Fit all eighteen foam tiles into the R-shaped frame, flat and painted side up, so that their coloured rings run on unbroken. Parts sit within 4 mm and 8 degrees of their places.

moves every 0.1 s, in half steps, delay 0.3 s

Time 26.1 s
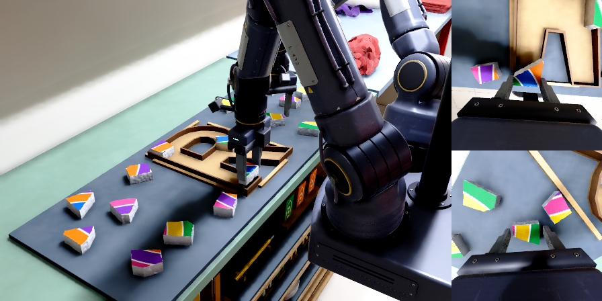C532 R534664552500600500403500475069e593554554 L511659473500600500556500583055e519536431

R502500499500500500484 L500510497
L503510497
R502498499 L503510497
L502508499
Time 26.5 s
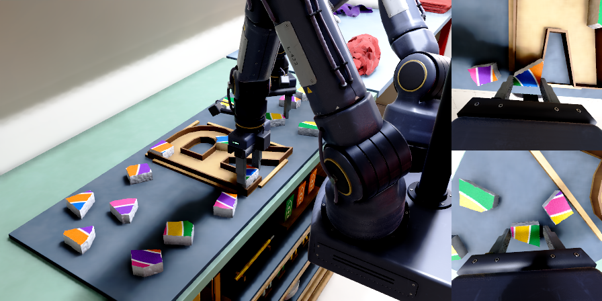C532 R533665553500600500403500476069e592555554 L511662473500600500556500583055e518536432

L502506499500500500510
L502502499500500500509
hold
hold
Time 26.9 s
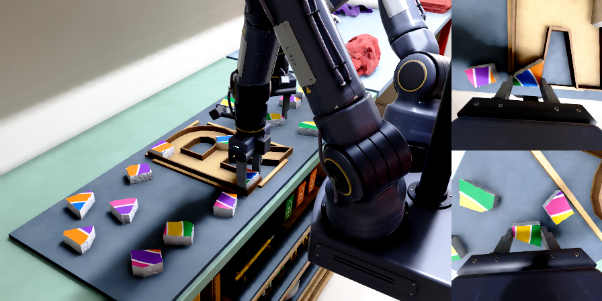C532 R533666553500600500403500476057e593555554 L512664473500600500556500583055e518537434

hold
hold
hold
hold
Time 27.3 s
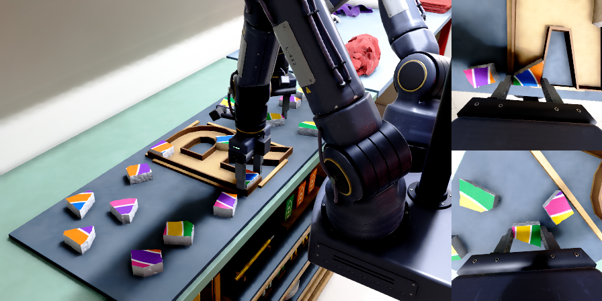C532 R533666553500600500403500476056e593555554 L512664473500600500556500583065e518538435

R500476497 L502478499
R500454497 L500456497501500502503
R500442494501504502500 L495458494501502502500
R499444490500510500500 L484472490500506500500
R498460476500528500500 L455486478499514498500
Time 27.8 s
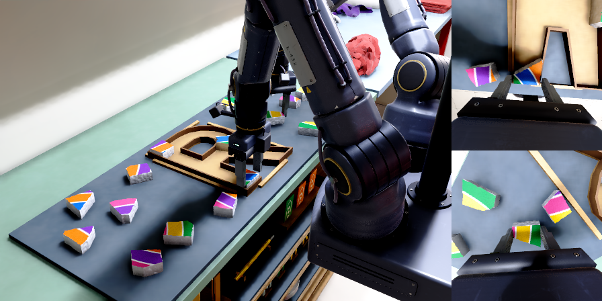C532 R533662553500600500403500476056e593554554 L512661474500600500556500583064e518537433

R498476460500544500500 L429494463500524500500
R497488447500558500500 L408498450500532500500
R495496441500564500500 L398500448500534500500
R495498441500566500500 L394500446500536500500
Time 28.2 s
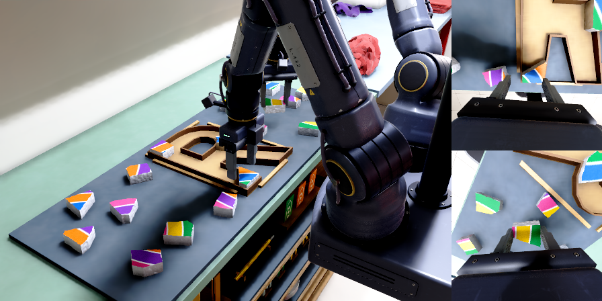C532 R533652549499600500400499490056e597548549 L505656470500600500562500578067e518535425

R496498440499568498500 L392498444498538501500
R498498442498568501500 L394498446500536503500
R496500443500566500500 L395500447501536502500
R498500442500566500500 L394500446500536500500
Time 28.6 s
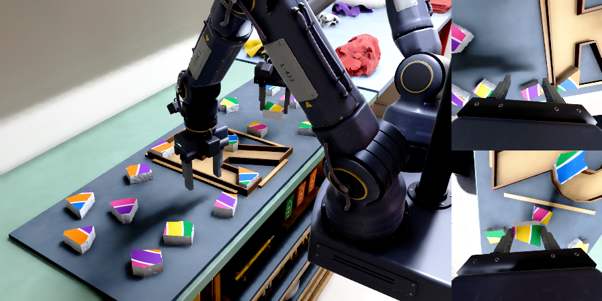C532 R532652537500600500407500538056e593544543 L482656459501600500581499559067e509538415

R496500440500568500500 L394500446500538500500
R498498442498568501500 L395498447500538503500
R496500443497568500500e478494474 L394500446500536503500
R496504443499568498500e472496474 L395504447498536501500
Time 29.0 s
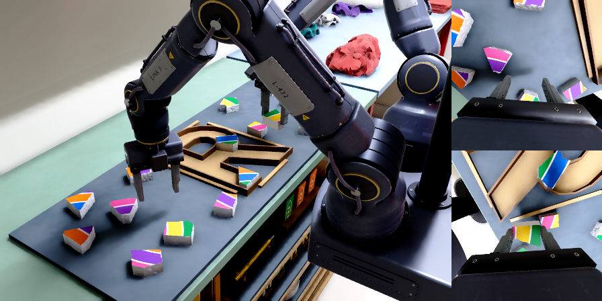C532 R531652524500600501437499578056e588541536 L459656447501600500594499535067e501544407

R497508444500564500500 L399510449500536500500
R498514452500556500500 L413516456501532502500
R499520462500546500500 L432522463500524503500
R501520476498528501500 L458518478498516501500
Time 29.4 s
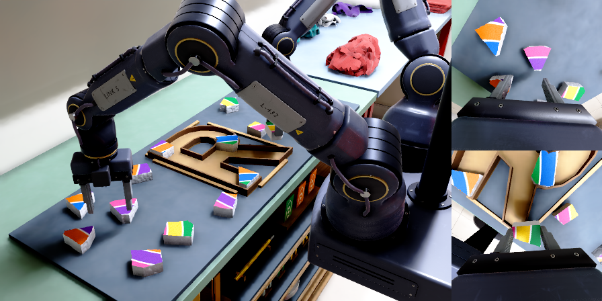C532 R529652512500600500483500599056e583539530 L435657436501600500600499508067e492553402

R502514490498512501500 L482512491
R503506497 L496504498500502503500
R503500500500502500500
L503498500
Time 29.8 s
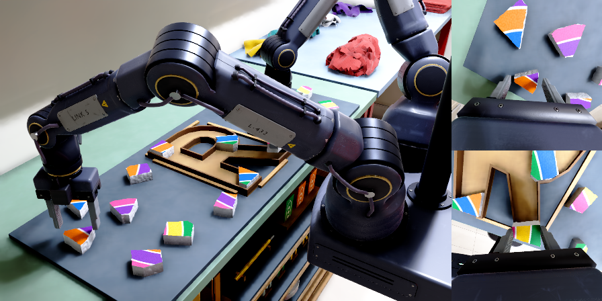C532 R529657505500600500512500599056e577538524 L422661429501600500600499492067e484563400

L501498502500500500500
hold
L504498502
hold
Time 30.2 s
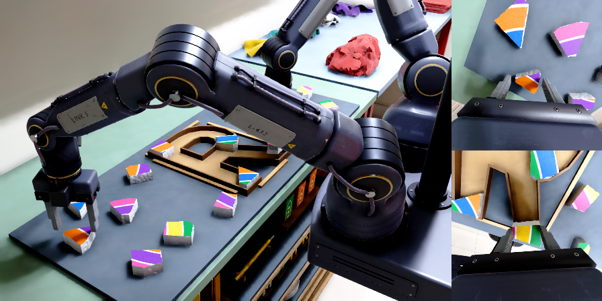C532 R529657505500600500513500599056e576539524 L422662429500600500600500492067e484564400

L503498500
hold
R503500500
R504500502 L504496502
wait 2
L501498502
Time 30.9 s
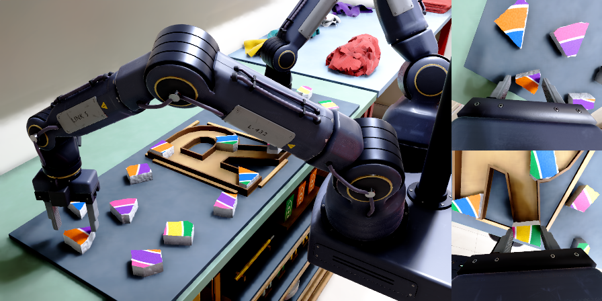C532 R529657505500600500513500599056e576539524 L422662429500600500600500492067e484564400

hold
R503502500 L503500500
R503506500501500502500 L503502500
R502510499 L504506502
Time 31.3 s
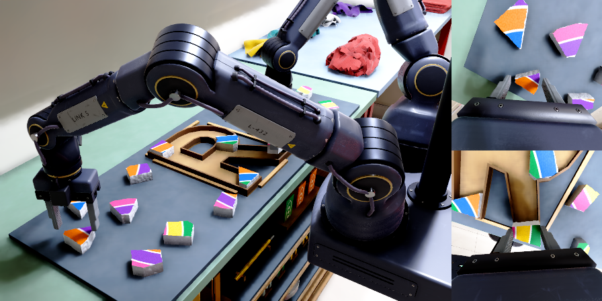C532 R529657505500600500513500599056e576539524 L422662429500600500600500492067e484564400

R502510499 L504508502
R501510502 L503508500
R501510502 L503508500
R503508500 L503508500
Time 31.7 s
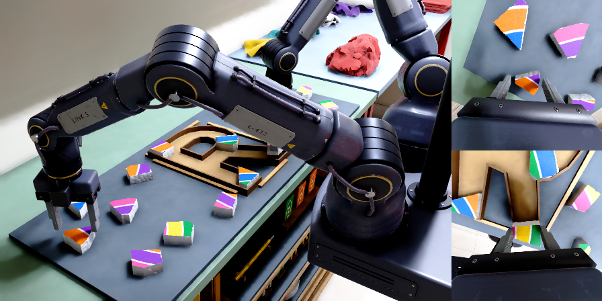C532 R529658505500600500513500599056e575539523 L422662429500600500600500492067e484564401

R503508500 L503508500
R503510500
R503510500 L502498499500500500483
R506508500
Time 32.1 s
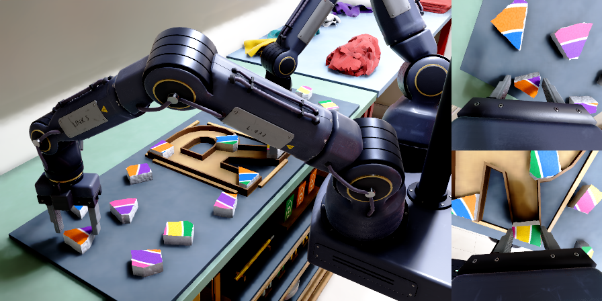C532 R529660505500600500513500599056e574540523 L422665430500600500600500492067e483566401

R506508500
R504510499
R503508500500500500510
R503502500500500500509
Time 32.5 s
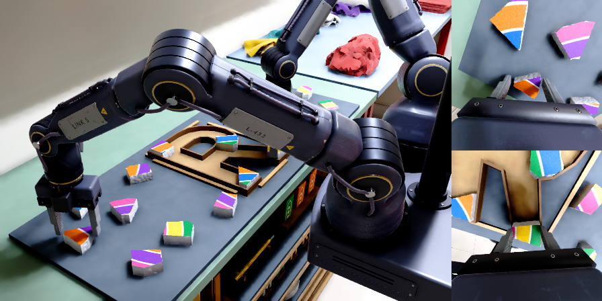C532 R529663505500600500513500599056e572541523 L422665429500600500600500492067e483566401

hold
L503498500500500500495
hold
hold
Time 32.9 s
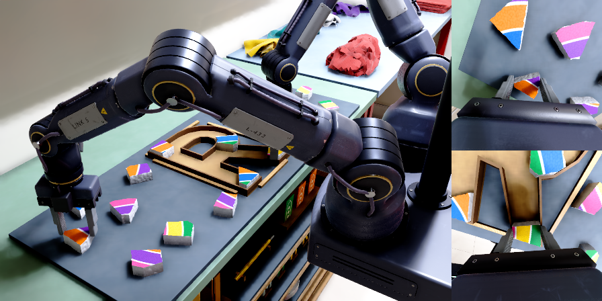C532 R530664505500600501513499599056e571541523 L422665429500600500600500492054e483566401

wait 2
R503478500 L503476500
R503458500500500500503 L503452503
R507458505 L506440508501498502500
R510472512500498500500 L514444517500496500500
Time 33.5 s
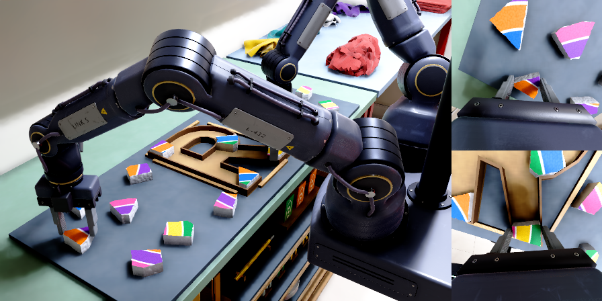C532 R530664505500600501513500599065e571541523 L422665429500600500600500492054e483566401

R523484530500494500500 L533456545500490500500
R536494548500490500500 L554474573500484500500
R546500563500488500500 L569486594498480501500
R551500569500488500500 L575494604500478500500
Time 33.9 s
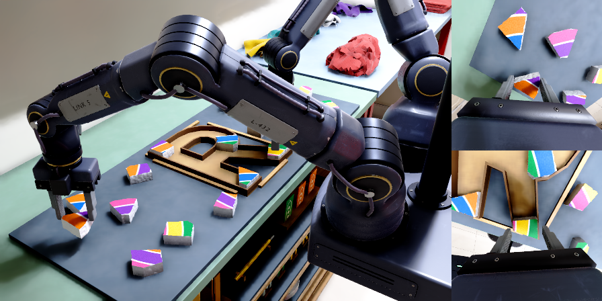C532 R530657506500600501512499599065e578538524 L423655431500600500600500493054e486560401

R552498571500488500500 L576498606500476500500
R552498571500486500500 L578498607500476500500
R552500571500486500500 L576498606502476499500e512494555
R554500573500486500500 L579500609502476499500e512498558
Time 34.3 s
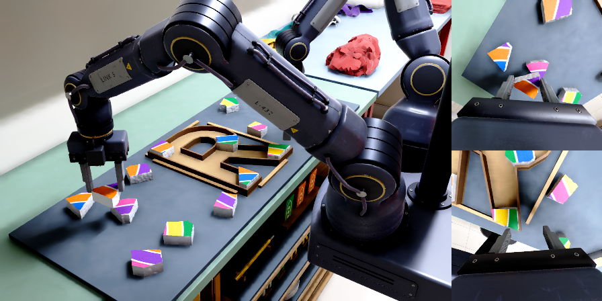C532 R539656518500600500504500600068e588537529 L436651450500600500600500507054e491554409

R554498573500486500500 L579500609500476500500
R551498569502486499500 L576498606500476500500
R551500569502486499500 L576498606502474499500
R552500571502488499500 L578498607502474499500
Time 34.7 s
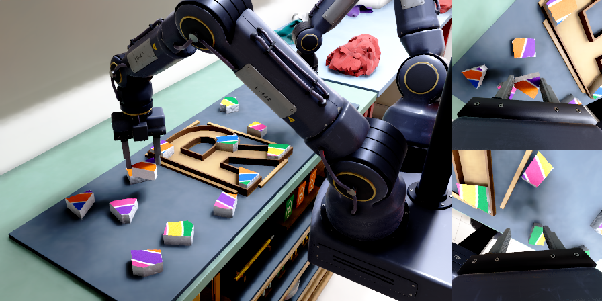C532 R550656534499600500494500600068e600536533 L453651474500600500597500526054e495551421

R552498571500488500500 L576500606500476500500
R550498571500486500500 L575500604500476500500
R551504569500486500500 L576504606501476502500
R550510568503486500500 L575508604501478502500
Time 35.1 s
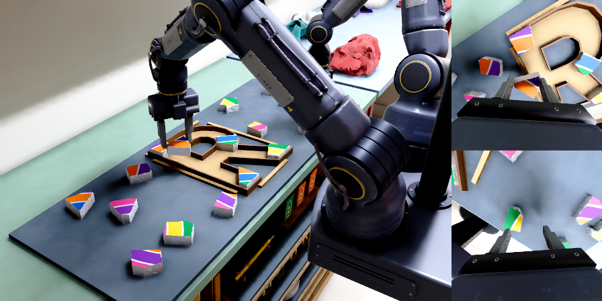C532 R562656550500600500484500599068e608536535 L470651497500600500590500543054e500552437

R544518558503488500500 L564516588502480499500
R533522545502490499500 L550520568502484499500
R520518527 L529520541502490499500
R510512512 L514514517
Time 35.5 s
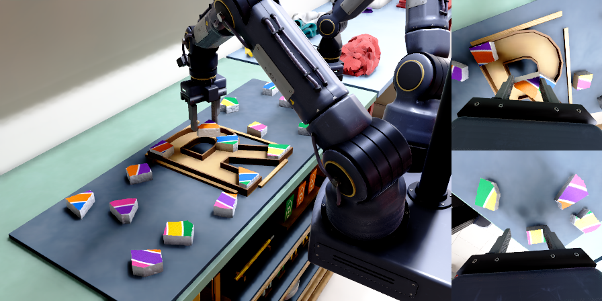C532 R573657566500600500474500596068e614538538 L486652521499600499581501559054e509557455

L505506503503498500500
hold
hold
hold
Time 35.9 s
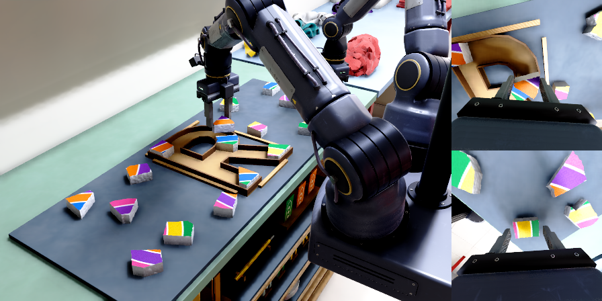C532 R578662573500600500469500595068e614541542 L494657531500600500576500565054e512562464

hold
hold
R499498496 L499498496
hold
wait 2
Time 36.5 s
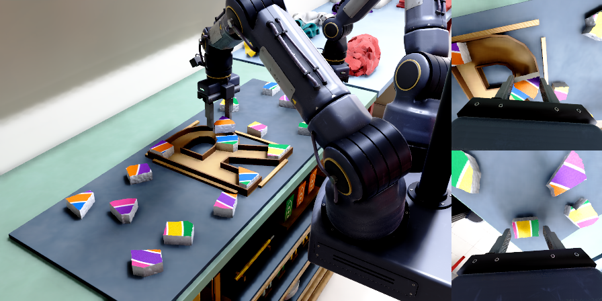C532 R578662573500600500469500595068e614541542 L494657531500600500576500566054e512562464

L500500497
R500502497 L500504497498500501500
R500504497500498500500 L499508496
R500506497 L502510496
R500508497 L502510496
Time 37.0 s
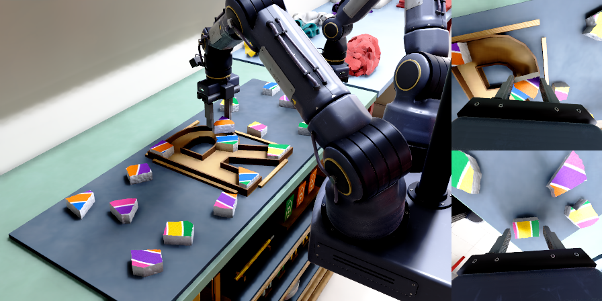C532 R577662573500600500469500595068e614541542 L494657531500600500576500566054e512562463

R500510497 L500510497
R500508497 L500508497
R500508497 L500508497
L500508497
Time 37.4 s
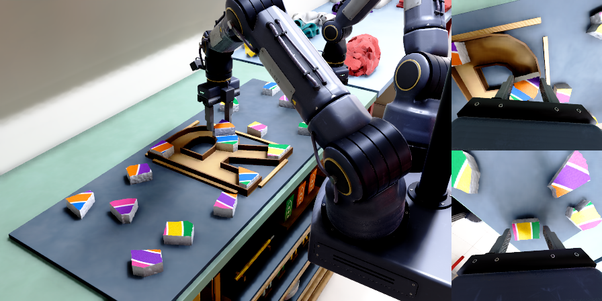C532 R577664573500600500469500595068e613541543 L494659531500600500576501566054e512563464

R500496497500500500484 L500498497
L499498498
hold
hold
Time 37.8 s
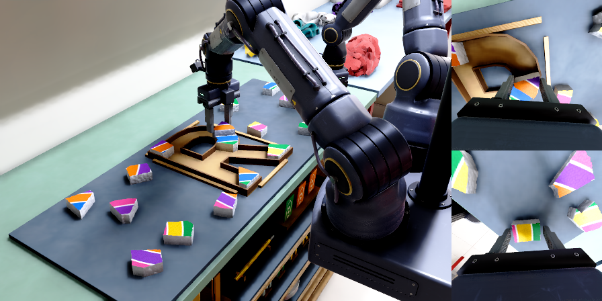C532 R578665572500600500469500595068e612542544 L494661531499600499576501566054e512564465

hold
hold
hold
R500498497501500502496 L502494499502500499500
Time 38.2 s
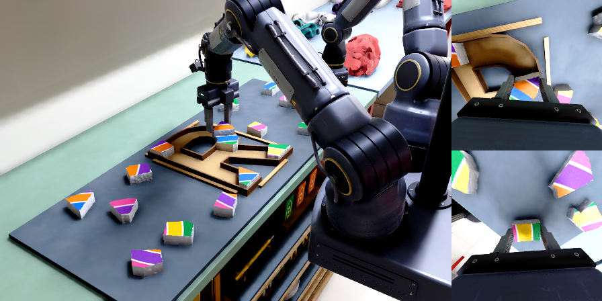C532 R577665573500600500469500595057e612542544 L493661531500600499576501566054e512564465

L502490499
R500498497500500500500 L503492497
L505496496
L505500496
L503504497
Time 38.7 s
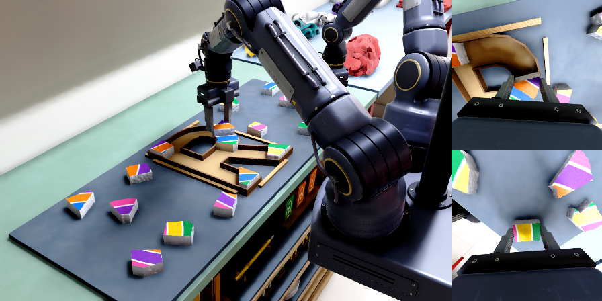C532 R577665573500600500469500595056e613542544 L493660531500600500576500566054e512563464

L500508497
L497510497
L496510498
L500498497
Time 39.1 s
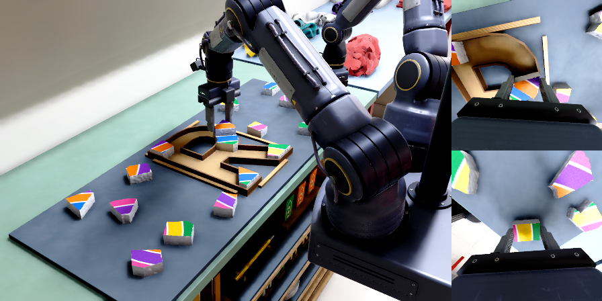C532 R577665572500600500469500595056e613542544 L494660531500600500576500566054e512563464

hold
hold
hold
hold
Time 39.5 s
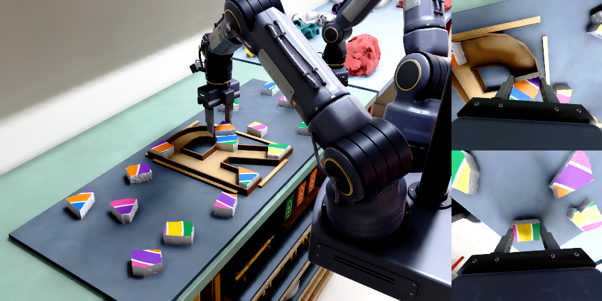C532 R577665572500600500469500595056e612542544 L494661531501600500576499565054e512564464

hold
L500496497
L500492497
L502490496
hold
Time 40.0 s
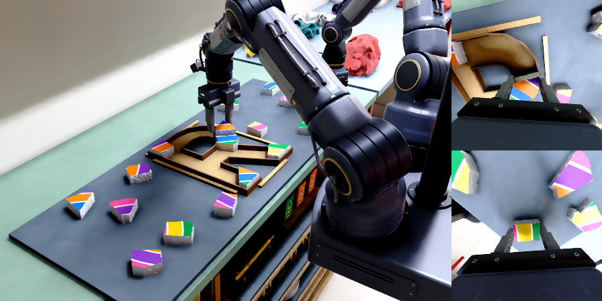C532 R577665572500600500469500595056e613542544 L494660531500600500576500566054e512563465

hold
L499504496
L499506496
L500508497
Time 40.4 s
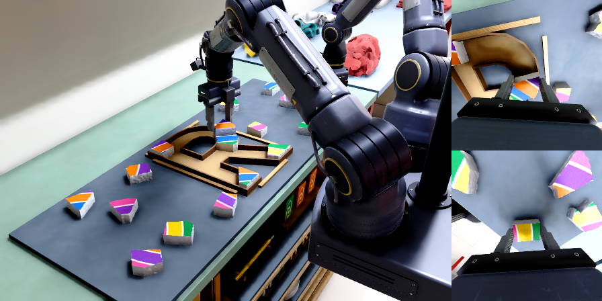C532 R577665572500600500469500595056e613542544 L494659531500600500576500566054e512563464

L500510497
L500510497
L500510497
L500508497
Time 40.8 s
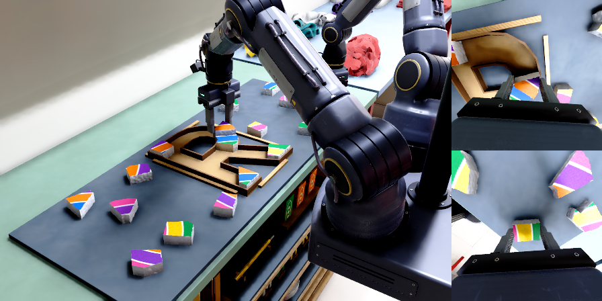C532 R577665572500600500469500595056e613542544 L494661531500600500576500565054e512563464

L502508496
L502506496
hold
L500500497500500500510
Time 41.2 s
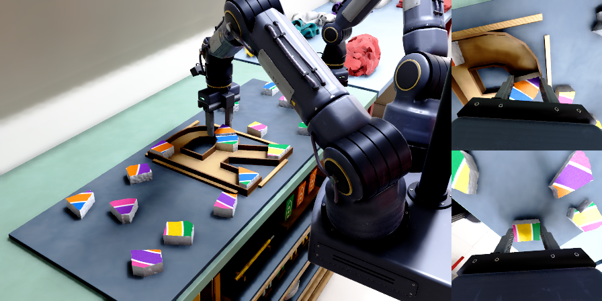C532 R577665572500600500469500595056e613542544 L494663531500600500576500566054e512564465

L502500499500500500509
L502498499
hold
L500498497
hold
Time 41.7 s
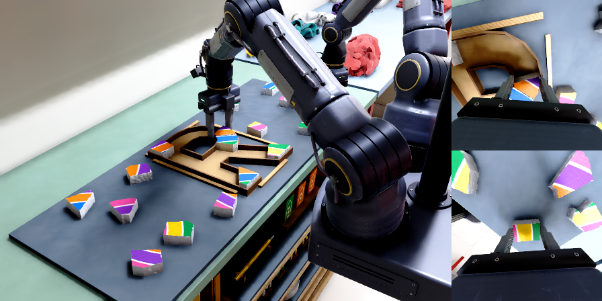C532 R577665572500600500469500595056e613542544 L494664530500600500576500566054e512565465

hold
hold
R500476497 L500476497
R499452496 L500456497500500500504
R498440491 L496456493
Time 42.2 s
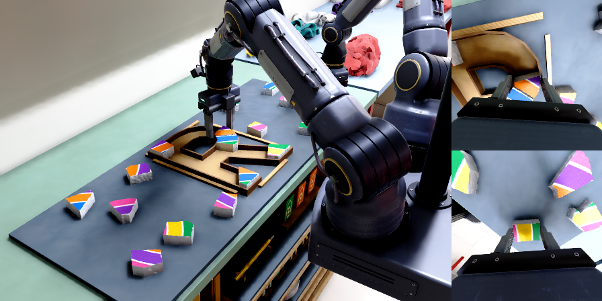C532 R577665572500600500469500595056e613542544 L494664530500600500576500566063e512565465

R490446485500502500500 L486472483
R472460466500506500500 L461486463
R455476444500510500500 L437496441500498500500
R442490429500514500500 L417498424
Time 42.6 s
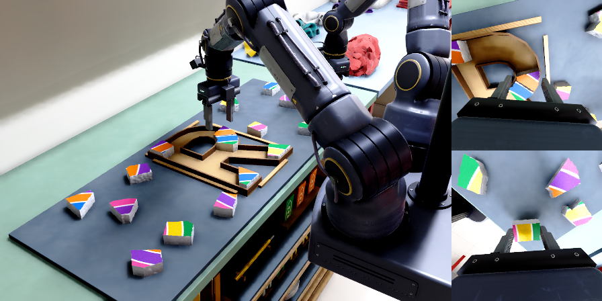C532 R577655572500600500469500595056e616538539 L493657530500600500576500565067e512562463

R433496421500516500500 L409498414500498500500
R429498416500516500500 L405498410500496500500
R429498416498516501500 L404498411
R431498419498516501500 L407500411501498502500
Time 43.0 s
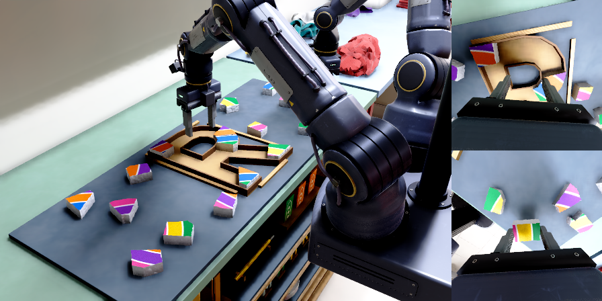C532 R566651560500600500477500597056e614535534 L479656517500600500575500566067e507559455

R433500418500516500500 L407500411
R432500416500516500500 L405498410500498500500
R431498419498514501500 L405498413500496500500
R433498421498514501500 L406498414
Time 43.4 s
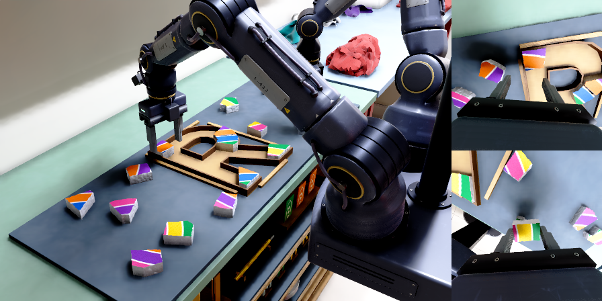C532 R551651542500600500489500599056e606535534 L458656498500600501574500568067e498558443

R430500418498516501500 L404500411500498500500
R431504419500516500500 L408506413500498500500
R434508422500516500500 L410512416498496501500
R442516431500514503500 L422518427
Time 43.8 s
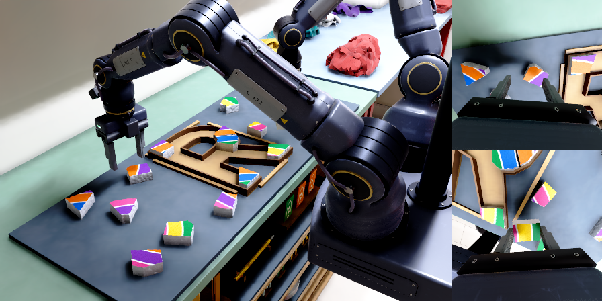C532 R535651524500600500500500600056e592536531 L437656479500600501572499569067e490561432

R458522447500510503500 L439520444
R474520467498506501500 L462518464
R488512486 L484512485
R498506494 L496506495
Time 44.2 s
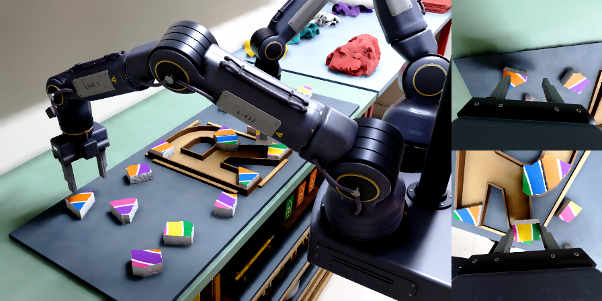C532 R522654509500600501511499599056e577539526 L418659462500600500571500570067e482570426

R502502499
hold
hold
hold
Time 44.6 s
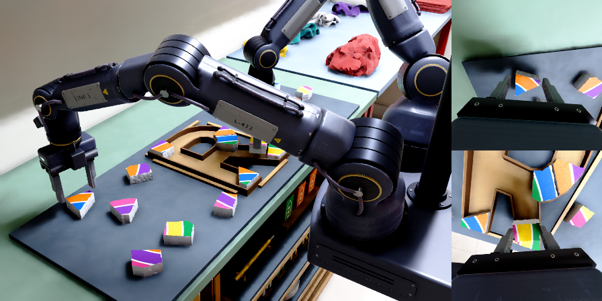C532 R519657505500600500513500599056e571542523 L414662458500600500571500570067e480575424

hold
R504498502 L504498502
L505496503
R504500502
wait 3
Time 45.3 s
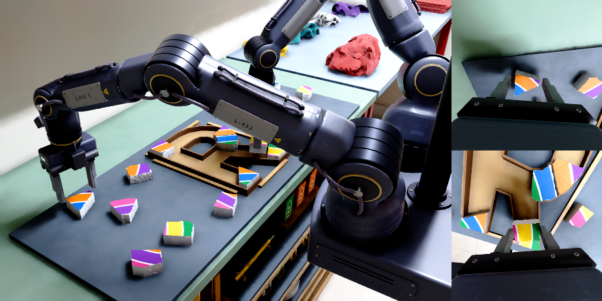C532 R519657506500600500513500599056e571542524 L414662459500600500571500570067e480575425

R503502500 L503500500
R503506500 L504504499
R503510500 L504506499
R503510500 L504506499
R503510500 L504508499
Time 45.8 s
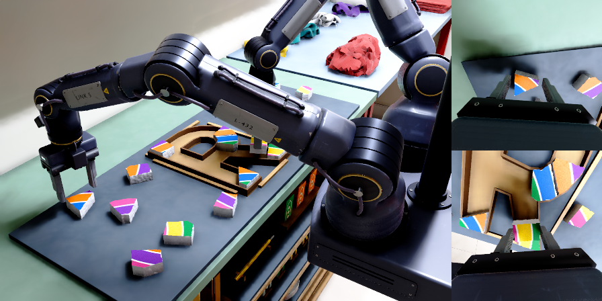C532 R519657506500600500513500599056e571542524 L415662459500600500571500570067e480575425

R503508500 L503510500
R503508500 L503510500
R503508500e492508506 L503506500
R503508500e492508506 L502502499500500500484
